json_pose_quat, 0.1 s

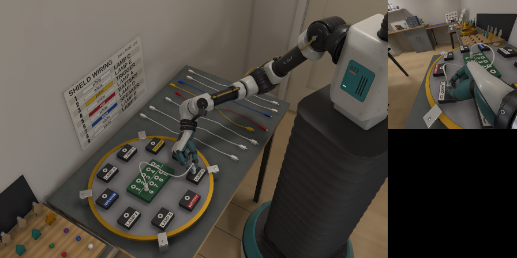R 481 -257 79, 0 74 -68, 99 8 8, 0, tips 18 37 124, 17 57 126, 7 45 63, -10 43 55, -22 42 51. Base. Camera 940 421 1142, -39 -57 -72, -82 57 0
{"arm": {"position": [0.481, -0.257, 0.079], "rotation": [0.269, -0.611, -0.682, -0.299], "gripper": 0.000, "thumb": [0.018, 0.037, 0.124], "index": [0.017, 0.057, 0.126], "middle": [0.007, 0.045, 0.063], "ring": [-0.010, 0.043, 0.055], "little": [-0.022, 0.042, 0.051]}, "base": [0.000, 0.000, 0.000]}

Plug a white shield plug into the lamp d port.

{"arm": {"position": [0.477, -0.258, 0.071], "rotation": [0.271, -0.613, -0.681, -0.294], "thumb": [0.017, 0.061, 0.113], "index": [0.021, 0.030, 0.113], "ring": [-0.010, 0.044, 0.055], "little": [-0.021, 0.042, 0.051]}}
